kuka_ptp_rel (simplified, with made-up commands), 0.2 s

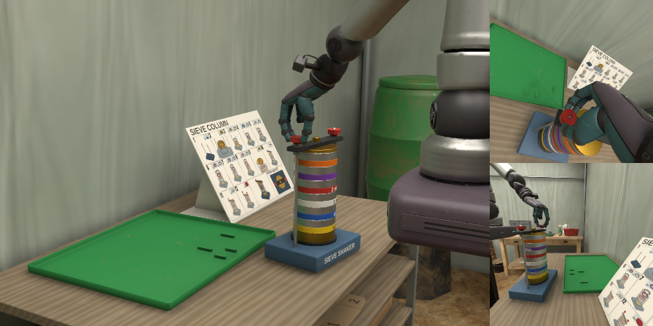R joints 68 7 46 127 -13 11 7, 439 -140 306, 0 1 -100, 94 -33 0, 23, tips 15 27 124, 24 65 125, 6 65 125, -10 43 56, -22 42 51. Torso joints 785. Base. Camera -113 1058 551, 48 -84 -23, -87 -50 0

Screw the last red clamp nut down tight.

PTP_REL {A1 -12.42, A2 -0.72, A3 -10.14, A4 0.12, A5 -17.04, A6 2.62, A7 24.64}
GRIP(8.1)
